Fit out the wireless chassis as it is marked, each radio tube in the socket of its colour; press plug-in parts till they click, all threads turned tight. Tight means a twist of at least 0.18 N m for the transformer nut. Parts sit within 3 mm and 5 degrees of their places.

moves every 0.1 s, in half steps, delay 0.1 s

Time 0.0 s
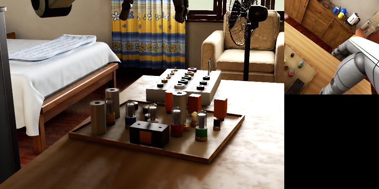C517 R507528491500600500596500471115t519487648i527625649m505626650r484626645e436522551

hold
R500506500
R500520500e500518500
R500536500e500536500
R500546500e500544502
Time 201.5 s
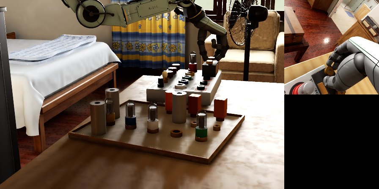C517 R566585649501600499594500534028t519533649i531580650m508580650r487549577e455538619

R500502500502438502500
R500500500500436502500t501502500m500499500
R500498500502436502500t501505500i499496500m500495500
R500498500502436502500t500505500
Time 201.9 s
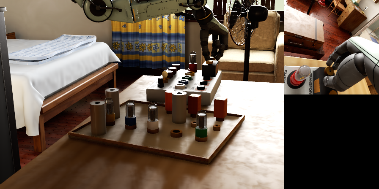C517 R566585649501600499568500573028t519533649i531580650m508580650r487548580e463532615

R502498498502454502500t500504500i500495500m500495500
Rt500501500i500500499m500499500
R498500500500516500500t501508498i499497499m499497498r500500498
R496500501500544500500t502516495i499493498m499494497r500500496
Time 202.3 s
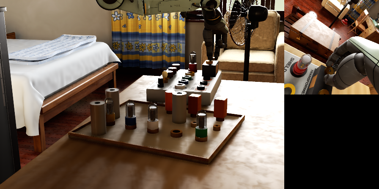C517 R566585649500600500541499591020t519537649i531577650m508575650r487548580e472523613

R496500501500558500500t502519494i499491498m499492497
R498500502500562500500m500492497r500500496
R498498502500562500500i498490497m500491496r500500497
R498498502500562500500t504518494i498490497m500492497r500500497
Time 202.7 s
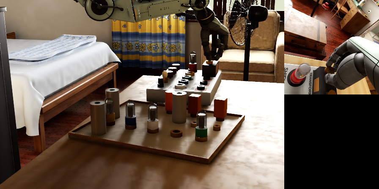C517 R566585649500600500573500568016t518540648i531576650m507573649r487548575e462533615

R500498502500560500500r500501497
R501498504500560500500
R501498504498560498500r500501497
R501498504498560498500
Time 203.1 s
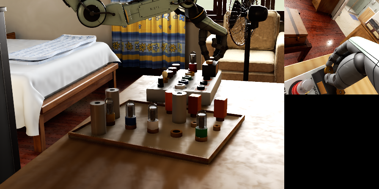C517 R565585649500600501596500529015t519540648i531576649m508572649r487549571e454538619

R501498504500560500500r500501497
R503498504500562500500
R503498504498564500500
R503498504498566500500t503518494r500501499
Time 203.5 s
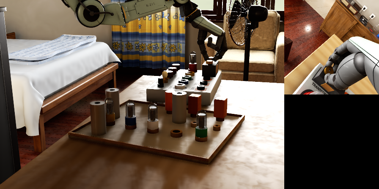C517 R565585649500600501599500483015t519539648i530575649m508572649r487550568e453538625

R505498503498568498500
R504498501498568498500
R504498501498568500500m500495498
R504498501498562500500
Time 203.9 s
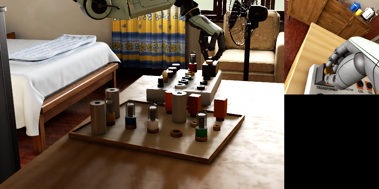C517 R565585650500600500578500437015t519539648i530575649m508572649r487551567e459531633

R504498501498536500500
R504496499500512500500
hold
hold
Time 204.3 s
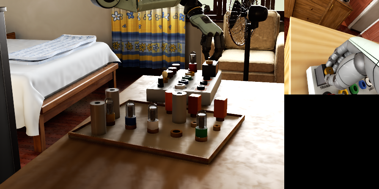C517 R565585650500600500556500417015t518539648i530575649m508572649r487551567e466523639

Rt503514496i499494498m500496498
R506496499500494500500t501504499i500498500m500499500
R506496499500472500500t500499500i500501500m500501500
R504498499500446500500
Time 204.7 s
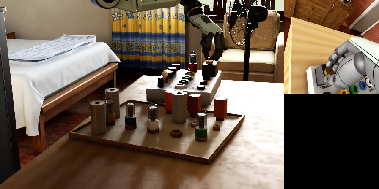C517 R566585650500600500560500420018t518537648i530575649m508573649r487551567e465524638

R502500498500434500500t500501500i500501500m500501500
R500500498500430500500t500501500i500502500m500501500
R500500498502432500500t500498499i500504500m500504500
R500500498502434500500t500498499i500503500
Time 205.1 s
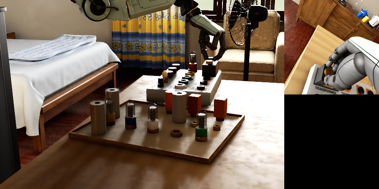C517 R566585650500600499591500459021t518535649i530577649m508574649r487551567e457534631

R502500498502436498500t500498499i500501500
R500500498502438500500t500498500m500502500r500499502
R498502498500440500500t501499500m500502500r500498506
R502500500502440500500t501499501i500501501m500502501r500497508
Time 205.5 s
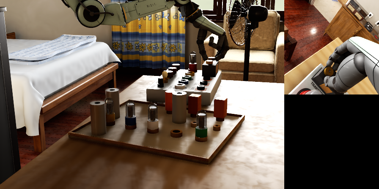C517 R566585649500600499600500506026t518533648i530579649m508578649r487551568e453538623

R502500500502438500500r500498508
R502498500502438500500r500499506
R500500498502440502500t501500500m501501500
R500500498502438502500
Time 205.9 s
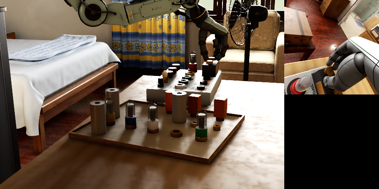C517 R566585650501600499587500550029t519532649i530580650m508580650r487548578e456537618

R500500500500436502500t501501500i500498500m500499500r500500501
R502498500500438500500t500504500i500495500m500495500
R502496500502438500500t500505500i500494500m500494500
R500498498502448502500t500505500m500495500
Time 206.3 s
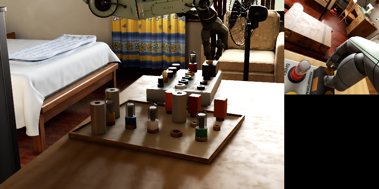C517 R566585649501600500553500585023t520535649i531577651m508577650r487548579e466529615

R500500500500474502500t500501499i500497499m500499499
R500500500500502502500t500507498i499495498m500497498r500501498
R498500498500532502500t501512496i499493497m500495497r500500496
R498500498500554500500t501510497i499494498m500496498
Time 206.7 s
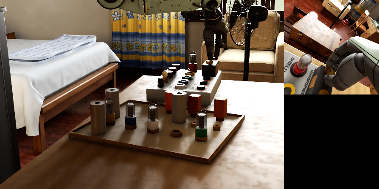C517 R566585649500600500543500590018t519537648i531575650m508574649r487549578e473522613

R498498500500562498500t502511497i499493498r500500496
R498498500500564500500t502513496i498491497m499495498r500500497
R500498500500564500500t503515496i498490497m499494498r500500497
R500498502500562498500t503516496m500493498r500501497
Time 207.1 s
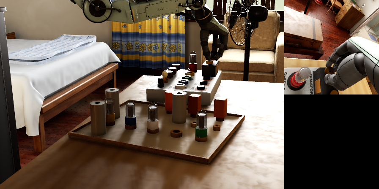C517 R566585649500600501580500560016t519539647i531575650m508573648r487548573e461533616

R500498502498560498500t503516495r500501497
R500498500498560500500t503517495i498489497m500494498r500501497
R502500502500560500500r500501497
R502500502500560500500
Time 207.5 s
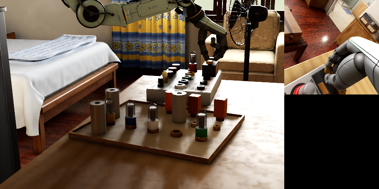C517 R565585649500600500598500518015t519539648i531574650m508572649r487550569e454538620

R502498500498560500500
R502500500498562500500t503514495i499491497m500496498r500502499
R502500502498564500500t503513496i499492497m500497499
R502498502498566500500t503513497
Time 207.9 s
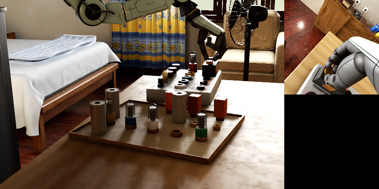C517 R566585650500600500596500471015t519538648i531573650m508571648r487551567e453537626

R502498500500568500500t503515496
R502498500500566500500t504517495i498492498m500496499
R502500500498560500500
R502500500498556500500t504515496i498493498m500497499
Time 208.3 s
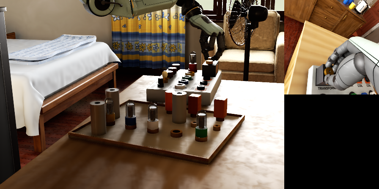C517 R566585650501600500570500429015t518538648i531573650m508571649r487552567e460530634

R502498500498536502500t504513496i498494498m500498499
Rt504511497i499495498m500499499
Rt504510497
Rt504511497
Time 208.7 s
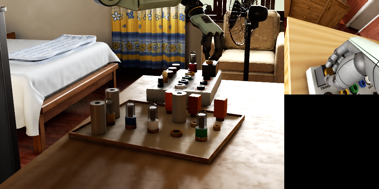C517 R566585650500600499553499415016t518537648i531573650m508572649r487552567e467521639

hold
Rt501504500i499498500m500499500
R502498500500496500500t500499500i499500500m500501500
R502498500502476500500i500501500
R502500498502452502500m500501500
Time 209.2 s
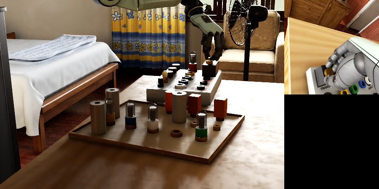C517 R566584650500600499556499417019t518536649i530573650m508573649r487552567e467522639

R498502498500438502500t500500499i500502500m500501500
R498502498500432500500t499498500i500503500m500502500
R498502498500432500500t499496500i500506500m500506500r500499503
R500502498500434500500t500495500m500506500r500498506
